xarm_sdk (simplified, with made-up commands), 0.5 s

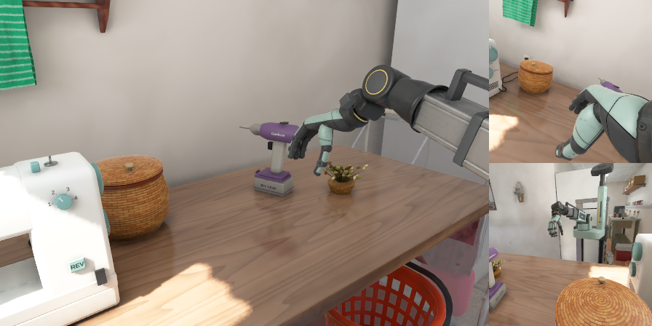R 688 120 254, 9 32 -94, 98 16 15, 71, tips 15 4 125, 21 91 126, 4 91 125, -12 91 122. Camera 28 509 514, 89 -33 -33, -35 -94 -2
arm.set_servo_cartesian([687.5, 120.2, 253.6, 170.9, -17.3, 102.0])
arm.set_gripper_position(633)
arm.move_thumb(15.2, 4.4, 124.6)
arm.move_index(21.0, 90.7, 125.8)
arm.move_middle(4.0, 91.1, 125.3)
arm.move_ring(-12.4, 91.0, 121.6)

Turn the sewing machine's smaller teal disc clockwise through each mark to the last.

arm.set_servo_cartesian([723.8, 256.3, 218.5, 158.0, -31.4, 117.1])
arm.set_gripper_position(614)
arm.move_thumb(15.3, 4.2, 124.6)
arm.move_index(21.0, 89.0, 125.7)
arm.move_middle(4.1, 88.5, 125.2)
arm.move_ring(-12.5, 89.7, 121.7)
